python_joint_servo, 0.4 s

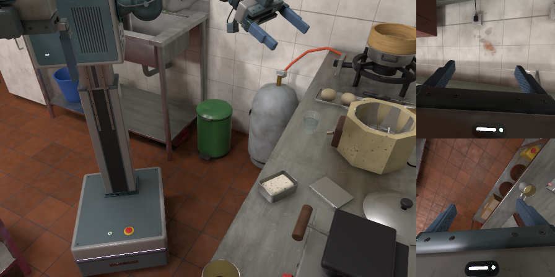R joints 113 -23 3 9 -114 25, 721 65 545, 0 0 -100, 0 100 0, 110. L joints 13 105 127 43 -73 -103, 530 558 511, 75 54 -38, -56 83 5, 110. Torso joints 786. Camera 1233 258 793, -78 13 -62, 16 99 0
right.servo_j([1.965, -0.404, 0.054, 0.166, -1.984, 0.443])
right.gripper.move(0.110)
left.servo_j([0.232, 1.827, 2.212, 0.758, -1.276, -1.792])
left.gripper.move(0.110)
torso.move(0.786)

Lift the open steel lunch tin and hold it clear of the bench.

right.servo_j([1.956, -0.404, 0.072, 0.163, -1.994, 0.444])
left.servo_j([0.219, 1.628, 1.885, 1.005, -1.336, -1.702])
